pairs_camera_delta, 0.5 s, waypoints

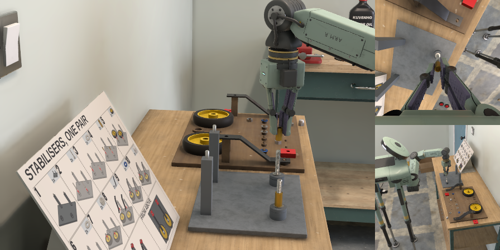R 204 2 1321, -1 95 30, 97 -6 21, 13. Base. Camera 551, 0 -95 -30

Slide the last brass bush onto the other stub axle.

position x=+0 y=+28 z=+8 rotation rx=+0.1 ry=+0.0 rz=+0.0 grip=-5 | base forward=+0 left=+0 turn_left=+0.0
